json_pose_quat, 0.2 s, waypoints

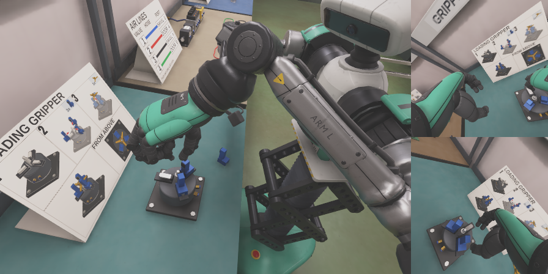R 481 140 168, 1 1 -100, 93 37 2, 41, tips 15 18 125, 24 75 125, 6 75 125, -10 40 63, -22 39 57. L 499 291 332, 0 2 -100, -100 -6 0, 41, tips 15 -19 124, 24 -75 125, 7 -75 126, -10 -40 66, -21 -39 60. Base. Camera 461 548 634, -7 -71 -70, -99 0 10
{"right": {"position": [0.481, 0.140, 0.168], "rotation": [0.001, 0.563, 0.827, 0.008], "gripper": 0.041, "thumb": [0.015, 0.018, 0.125], "index": [0.024, 0.075, 0.125], "middle": [0.006, 0.075, 0.125], "ring": [-0.010, 0.040, 0.063], "little": [-0.022, 0.039, 0.057]}, "left": {"position": [0.499, 0.291, 0.332], "rotation": [0.006, -0.726, 0.687, 0.006], "gripper": 0.041, "thumb": [0.015, -0.019, 0.124], "index": [0.024, -0.075, 0.125], "middle": [0.007, -0.075, 0.126], "ring": [-0.010, -0.040, 0.066], "little": [-0.021, -0.039, 0.060]}, "base": [0.000, 0.000, 0.000]}

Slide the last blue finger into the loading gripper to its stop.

{"right": {"position": [0.486, 0.086, 0.173], "rotation": [-0.001, 0.562, 0.827, 0.006], "thumb": [0.015, 0.019, 0.125], "index": [0.024, 0.074, 0.125], "ring": [-0.010, 0.040, 0.066], "little": [-0.021, 0.039, 0.059]}, "left": {"position": [0.484, 0.267, 0.310], "rotation": [0.006, -0.753, 0.658, 0.006], "middle": [0.007, -0.076, 0.126], "little": [-0.021, -0.039, 0.059]}}
